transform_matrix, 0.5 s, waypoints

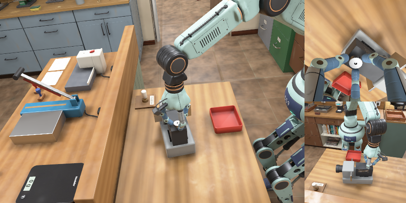R 568 214 954, 0 -1 -100, 23 -97 1, 32, tips 0 -24 146, 21 12 146, -20 12 146. Base. Camera 603 901 1594, 5 -79 -61, -99 4 -13
matrix: 0.973 0.230 0.003 0.568 0.230 -0.973 -0.007 0.214 0.001 0.007 -1.000 0.954; gripper: 0.032; thumb: 0.000 -0.024 0.146; index: 0.021 0.012 0.146; middle: -0.020 0.012 0.146
base: 0.000 0.000 0.000

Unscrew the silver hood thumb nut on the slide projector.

matrix: 0.649 -0.761 -0.001 0.568 -0.761 -0.649 -0.007 0.214 0.005 0.005 -1.000 0.954; gripper: 0.035; thumb: 0.000 -0.025 0.146; index: 0.022 0.013 0.147; middle: -0.022 0.012 0.147
